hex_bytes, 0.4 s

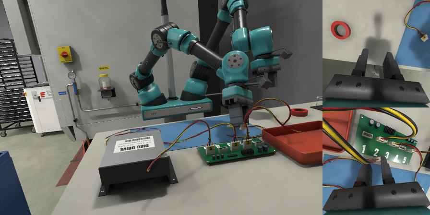R 225 222 570, -10 87 -48, -77 -38 -52, 22. L 416 157 769, 4 96 -26, -99 0 -13, 36. Camera 1142, -3 26 97, 99 11 0

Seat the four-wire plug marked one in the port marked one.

9257AE8B08E9892B8EFFF8008008008008008009D0
